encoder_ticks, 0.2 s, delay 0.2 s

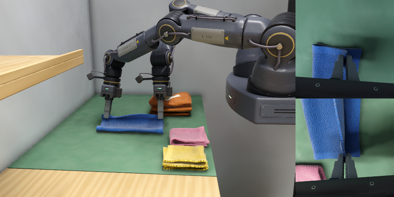R joints 20 68 38 107 101 -42 -109, 425 -48 823, 0 24 -97, -1 -97 -24, 3. L joints -24 94 1 29 -37 68 39, 639 -53 822, 14 21 -97, 0 -98 -21, 5. Torso joints 585. Base. Camera 336 1107 1192, 11 -96 -25, -99 -11 -2
2280,2818,2481,3265,3198,1571,813,3,1772,3118,2059,2376,1632,2819,2495,5,585,0,0,2048

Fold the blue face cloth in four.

2277,2820,2480,3264,3197,1572,816,0,1774,3118,2059,2376,1631,2818,2493,7,585,0,0,2048
